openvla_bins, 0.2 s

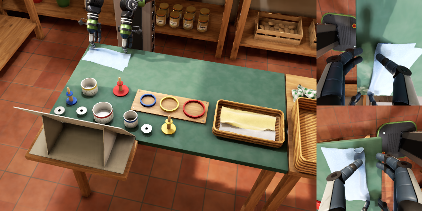R -354 -357 1807, -2 66 75, 23 -73 65, 31, tips 0 -25 145, 12 23 147, -12 23 146. L -173 -324 1781, -2 66 75, -22 73 -65, 30, tips 0 24 146, 12 -23 146, -12 -23 147. Base. Camera 1187, 1 -65 -76

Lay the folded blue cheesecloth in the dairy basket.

128 125 121 130 128 128 63 128 128 128 128 128 128 128 128 128 127 125 121 129 128 128 62 128 128 128 128 128 128 128 128 128 128 128 128
